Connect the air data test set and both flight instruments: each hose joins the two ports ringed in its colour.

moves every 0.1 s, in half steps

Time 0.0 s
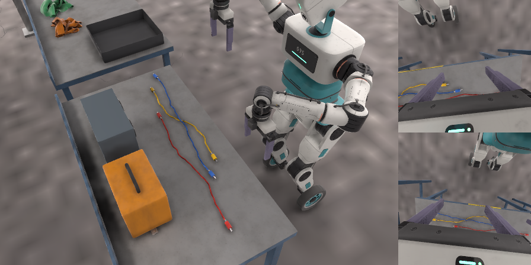C549 R515723580500600500546500411128e545671647 L546765460500600500546500411128e618709444

hold
B500500504
B500500514
B500500527
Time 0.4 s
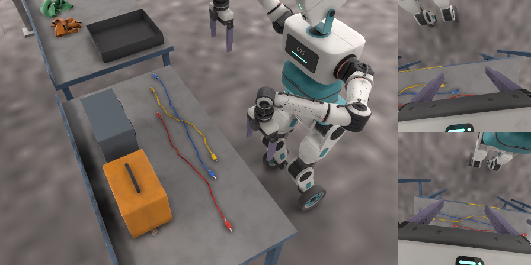C549 R515723577500600500548500412128e544671646 L549765458500600500548500412128e621709444

L502500498 B500500539
R500500496 B500500550
L502500498 B500500560
B500500567
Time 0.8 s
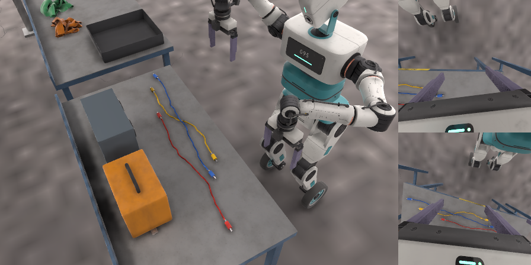C549 R516723557500600500562500421128e534671631 L569765446500600500562500421128e640709444

B500500571
B500500573
B500500572
B500500569
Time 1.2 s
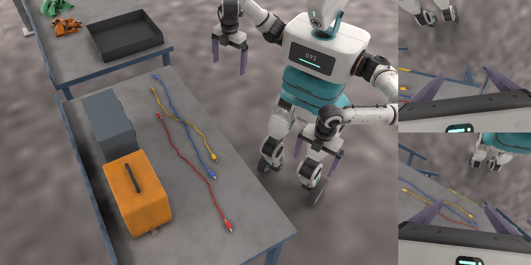C549 R522723531500600500578500437128e524671608 L599765435500600500578500437128e669709448

B500500563
B500500554
B500500544
B500500533
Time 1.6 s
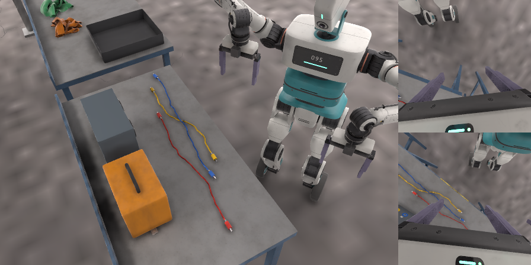C549 R530723516500600500586500449128e519671589 L620765431500600500586500449128e690709456

B500500520
R500500502 L498500500 B501500508
R498500504 L496500502 B509500501
B523500499
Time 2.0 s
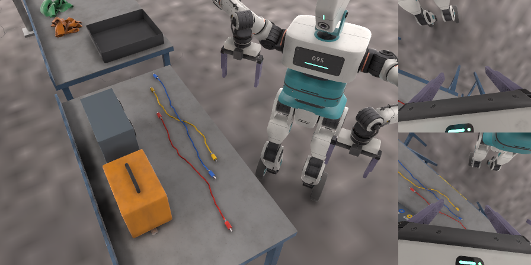C549 R531722511500600500588500452128e518671584 L624765429500600500588500452128e693709457

B537500499
B548500500
B555500500
B557500500
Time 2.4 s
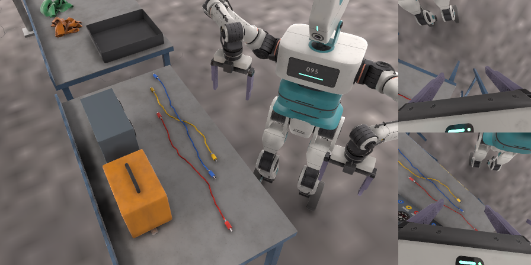C549 R520723491500600500588500452128e508671566 L613765410500600500588500452128e684709440

B554500500
B547500500
B536500500
B522500500
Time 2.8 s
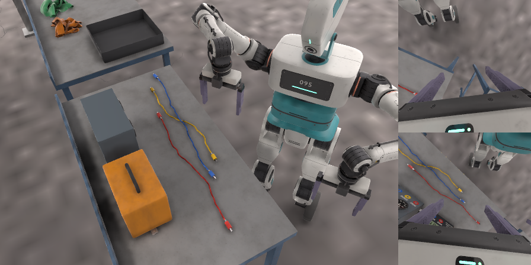C549 R510723474500600500588500452128e498671548 L603766392500600500588500452128e673709421

hold
hold
hold
hold
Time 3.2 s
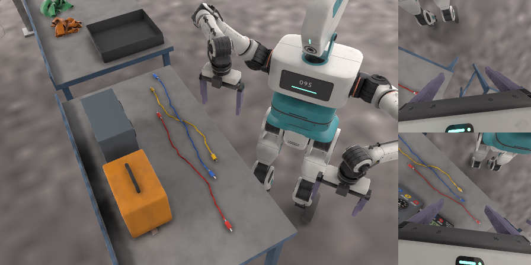C549 R511723474500600500588500452128e497671546 L604765392500600500588500452128e672709420

hold
L500500498
hold
hold
R500502500500500500460
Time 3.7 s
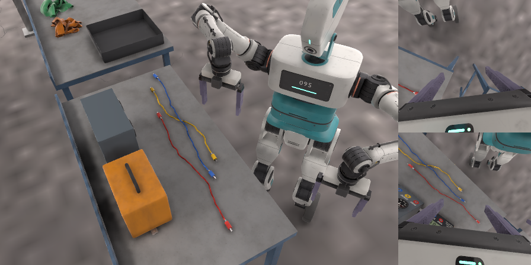C549 R510723474500600500588500452128e497671546 L604765392500600500588500452128e672709420

R498508498498506498460
R494514496496514498460e486516503
R490522495494520496500e476526506
R488530493492526493460e469534510
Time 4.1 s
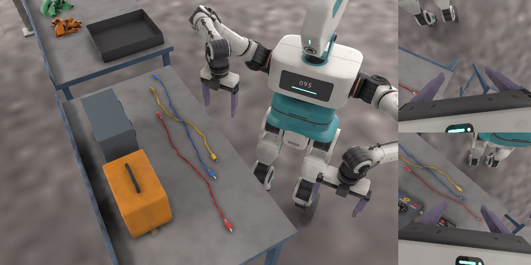C549 R510725473501600498584498446102e494674547 L604765392500600500588500452128e672709420

R487536491493532491460e469538512
R487538491493534489463
R487540491491534489500
R486540493491534489500e473540520
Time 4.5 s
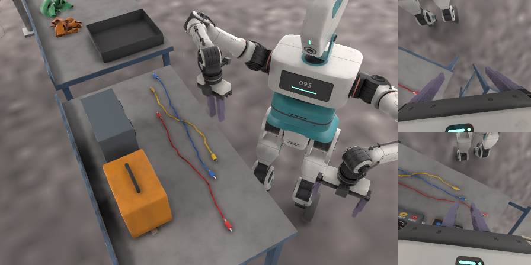C549 R507733471507599491568489428036e489681551 L603765392500600500588500452128e672709420

R484540495493536489500e473542520
R484540493493536487500
R486540493493534487500
R486540495495534486500
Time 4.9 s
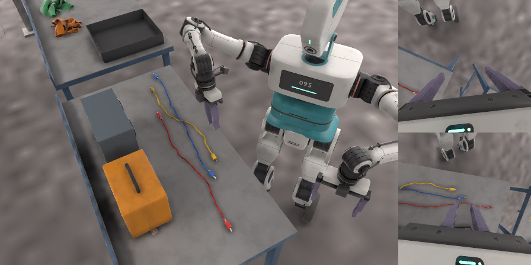C549 R503743470513597481542478412036e484690555 L603765392500600500588500452128e672709420

R488540495495534486500e483540521
R486540495495534486500e483544521
R488540495495534484500e488538523
R488540495495534484500
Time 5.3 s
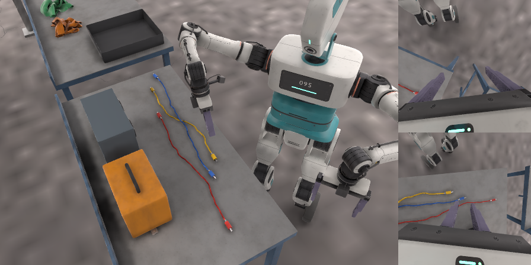C549 R501751469517595475518472406036e480698560 L603765392500600500588500452128e672709420

R488540495497532484500
R488540495497532482500e491538519
R488540495497532482500e491542521
R490540495497532482500e495534522
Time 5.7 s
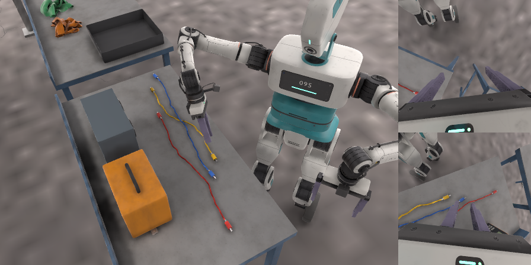C549 R498760468523592467489469405036e479706565 L603765392500600500588500452128e672709420

R490540495497532480500
R490540495499532480500
R490540495499530478500e499532520
R492540493499530478500e499532518
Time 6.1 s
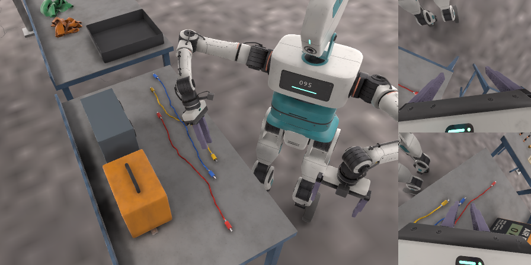C549 R496770466529587459459473413036e478713569 L604765392500600500588500452128e672709420

R492542493499530478500
R494540494499530478500
R496540494501530478500
R497540492502528476500
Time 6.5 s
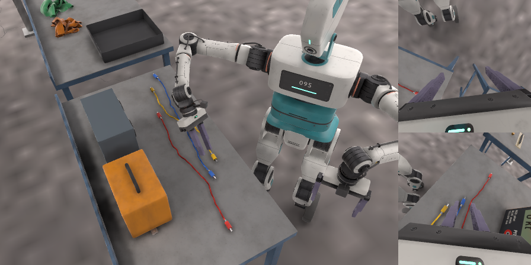C549 R494779465533581452436482425036e478718572 L603765392500600500588500452128e672709420

R499542490502528474500
R501540490502528476500
R501534490501522480500
R503528492501516484500
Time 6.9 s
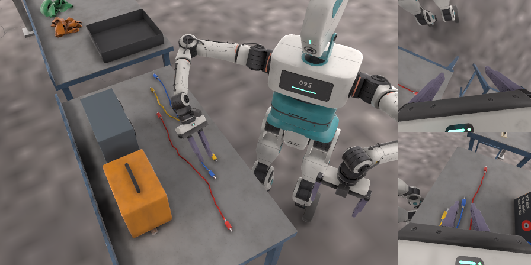C549 R494788463537576446420497440036e478720572 L603765392500600500588500452128e672709420

R505526490501510492500
R505524490
R504516494500500500500
R502506498
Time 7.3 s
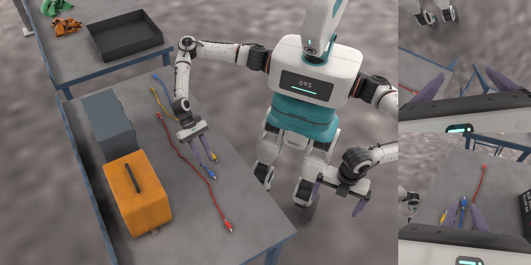C549 R495793461538574445418500443036e477721570 L603765392500600500588500452128e672709420

R500500498
hold
hold
hold
R509520491
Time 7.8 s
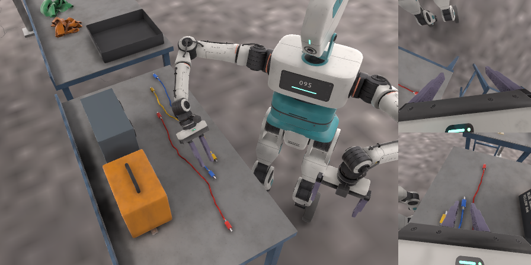C549 R495793460538574445418500443036e477721569 L603765392500600500588500452128e672709420

R515540481
R515548479e492518469
R513546481
R509536487
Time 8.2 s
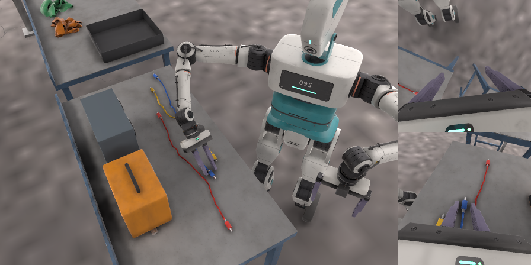C549 R499803456538575445418500443036e476723563 L603765392500600500588500452128e672709420

R507522490
R504512494
R500508498
hold
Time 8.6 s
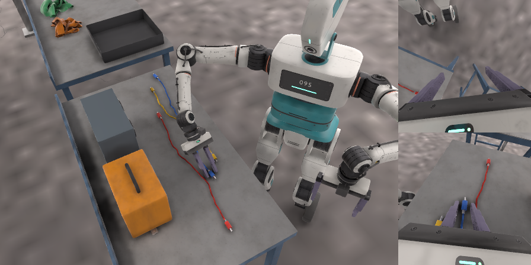C549 R499805455538574445418500443036e476724561 L603765392500600500588500452128e672709420

hold
R502504498
R502502498500500500464
hold
hold
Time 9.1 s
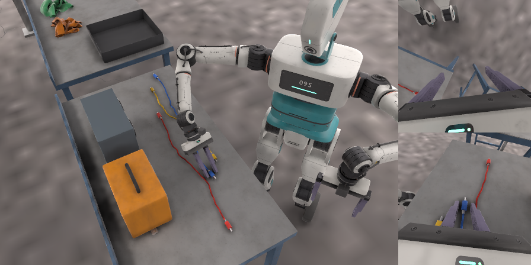C549 R499805455538574445418500443032e476724561 L603765392500600500588500452128e673709420

hold
hold
hold
hold
Re500508504
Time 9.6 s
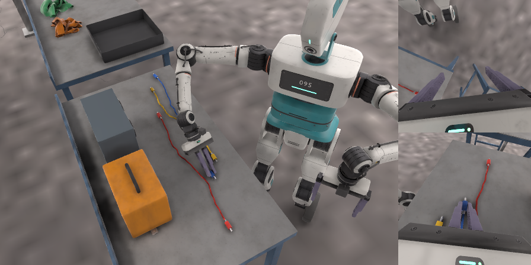C549 R500805455538574445418500443015e476724560 L604765392500600500588500452128e673709420

Re501522510 Le500504500
Re503528512
Re503524512
Re503524512
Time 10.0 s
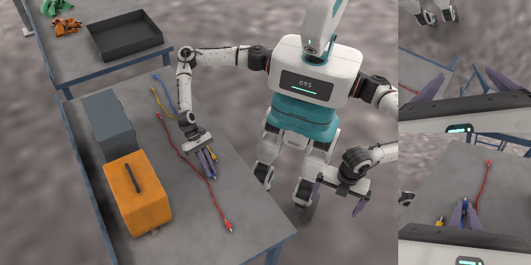C549 R500805455538574445418500443015e476729563 L603765392500600500588500452128e672709420

Re503524510
Re503524508
Re504522506
Re505528510
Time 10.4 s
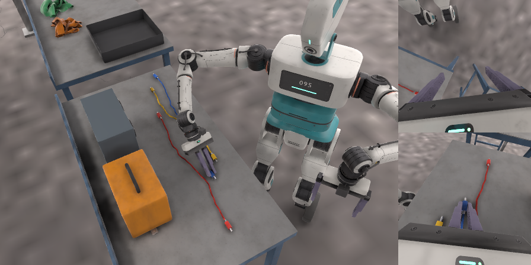C549 R500805455538574445418500443015e477734564 L604765392500600500588500452128e672709420

Re505528508
Re506526506
Re506526506
Re508530507
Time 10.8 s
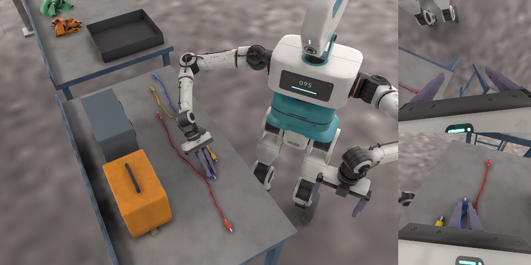C549 R500805455538574445418500443015e478740566 L604765392500600500588500452128e672709420

Re508530505
Re510532505
Re510534503
Re512536503
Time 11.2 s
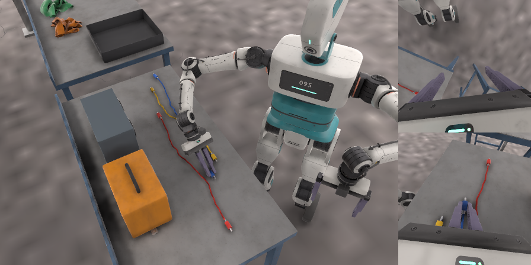C549 R500805455538574445418500443015e480747567 L604765392500600500588500452128e672709420

Re514540501
Re518546501
Re520548497
Re522550495
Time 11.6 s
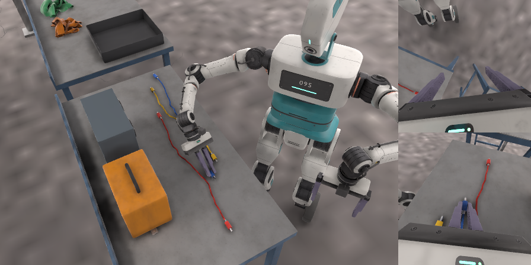C549 R499805455538574445418500443015e484757567 L603765392500600500588500452128e672709420

Re527554492
Re531558488
Re535560482
Re538560478
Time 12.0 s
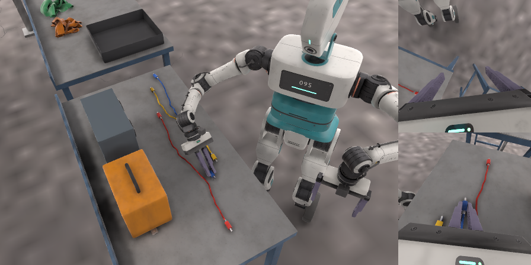C549 R499805455538574445418500443015e490769564 L604765392500600500588500452128e672709420

Re542558475
Re544556469
R498496498500502500500e538544472
R494488498500506500500e517520485
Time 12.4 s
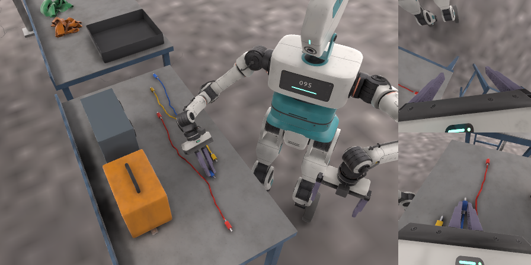C549 R499805455538574445417500444015e499780559 L604765392500600500588500452128e672709420

R488478497500512500500
R482472499500522500500
R478472499500528500500
R474470498498534500500
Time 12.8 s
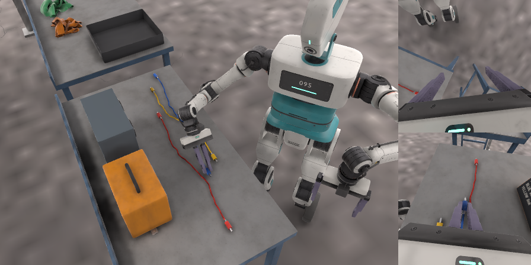C549 R495799455527574439408500460015e499781560 L603765392500600500588500452128e672709420

R472470498500536500500
R468472500500536500500
R466474500500536500500
R464476500500538500500
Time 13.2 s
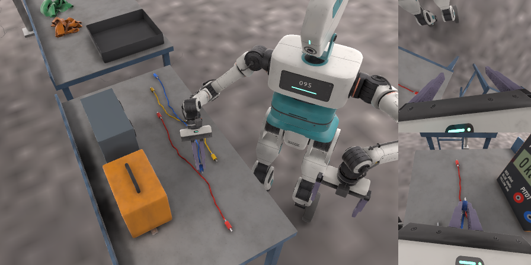C549 R488794455511574434401500484015e500781562 L603765392500600500588500452128e672709420

R462480501500538502500e521520479
R460482503500536502500e537534460
R458484503500536500500e546540443
R456486503500538500500e553542427
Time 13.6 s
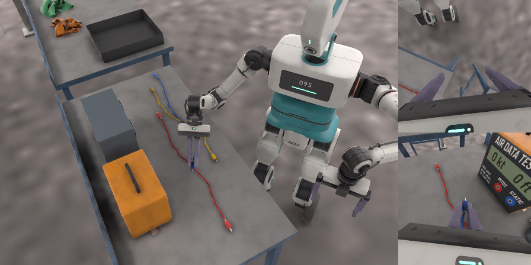C549 R478789456489574434401500516015e507787554 L603765392500600500588500452128e672709420

R458488503500538500500e557536420
R458488503502538500500e555524421
R456492505502538502500e551514425
R456496505502538502500e549508429
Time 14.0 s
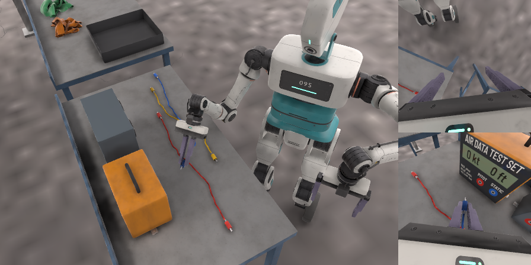C549 R469787457471574440410500544015e519793537 L603765392500600500588500452128e672709420

R458498503500538500500e547502431
R456498499500538500500e545496433
R456502499502538502500e547492433
R458508497502538502500e553488431
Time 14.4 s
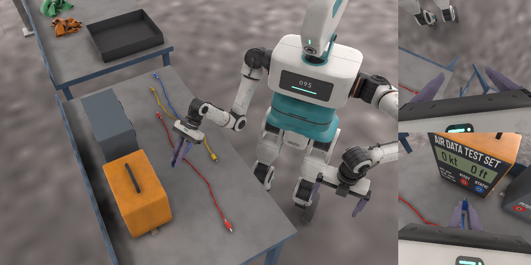C549 R459787457455574451426501568015e529793522 L603765392500600500588500452128e672709420

R460512495500538502500e559482430
R460514493500538502500e565472426
R466516494500534502500e565464428
R474516494502528502500e560462436
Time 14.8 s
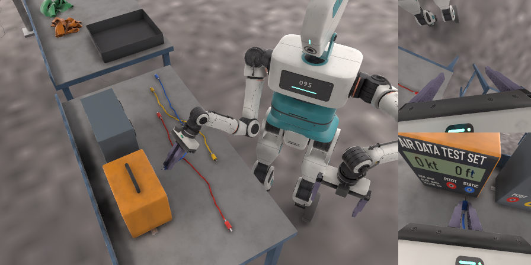C549 R451791456444575464447501585015e543787506 L603765392500600500588500452128e672709420

R480514495502522502500e545466451
R482512493e522480471
R486510493500504502500e507490488
R490506495
